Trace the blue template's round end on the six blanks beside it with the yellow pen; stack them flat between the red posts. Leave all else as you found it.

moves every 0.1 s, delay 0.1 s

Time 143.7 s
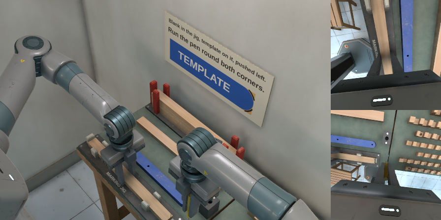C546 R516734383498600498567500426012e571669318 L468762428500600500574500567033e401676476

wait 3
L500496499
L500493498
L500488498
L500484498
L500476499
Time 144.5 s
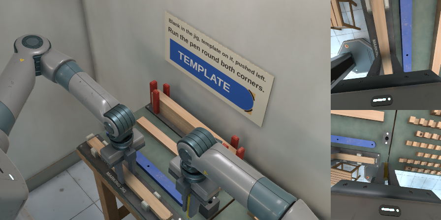C546 R516734383498600498567500426012e571669318 L469760428500600500574500567033e401675476

L500469499
L503459502
L508455506
L521458518e505477497
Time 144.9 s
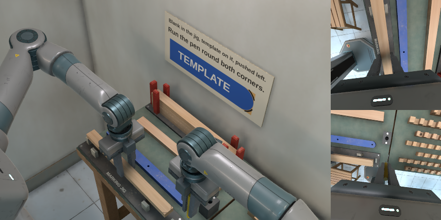C546 R516734383498600498567500426012e571669318 L469749428500600500574500567033e400670476

L534467528e513481496
L544474537e521488495
L548478540e523490495
L549480541
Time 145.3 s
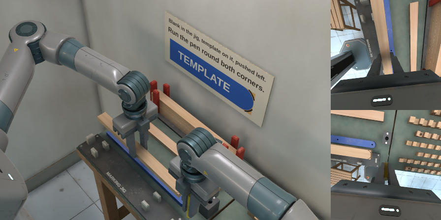C546 R516734383498600498567500426012e571669318 L480738438499600499574501567033e403663475

L549481541
L549484542
L550487542
L550492543e540501488
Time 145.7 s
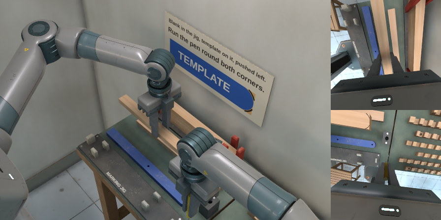C546 R516734383498600498567500426012e571669318 L497732454500600499574501567033e413661473

L550496543e542503486
L548500541e544505484
L543502537502499499500e544507483
L533503528e536507485
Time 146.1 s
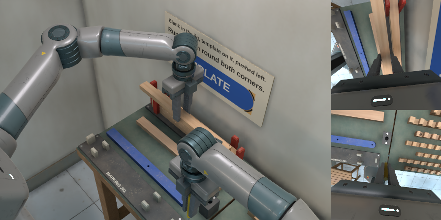C546 R516734383498600498567500426012e571669318 L514731469500600499574501567033e427662469

L523502519e527506488
L512501510
hold
hold
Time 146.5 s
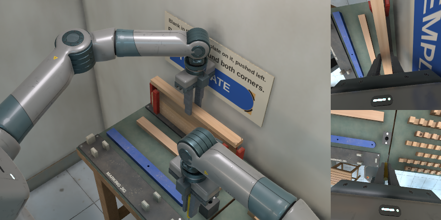C546 R516734383498600498567500426012e571669318 L522732476500600500574500568033e436663465

hold
L499503499
L499508499
L499514499
L500517499
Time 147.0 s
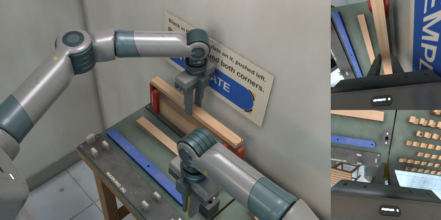C546 R516734383498600498567500426012e571669318 L522733476500600500574500568033e437664465

L500520499
L499521499
L499517499
L499511499
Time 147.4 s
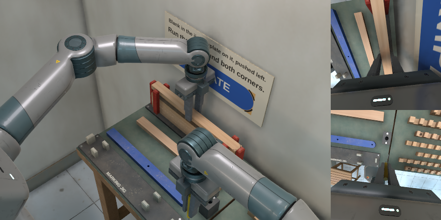C546 R516734383498600498567500426012e571669318 L522740476500600500574500568033e437668465

L499505499
hold
hold
L499499499
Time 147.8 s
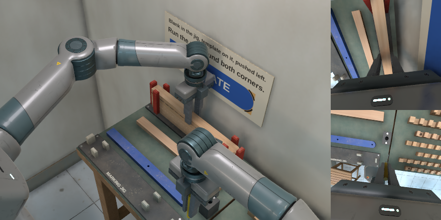C546 R516734383498600498567500426012e571669318 L522743476501600500574499568033e437670466

hold
L499500499500500500511
L499499499
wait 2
L499497499
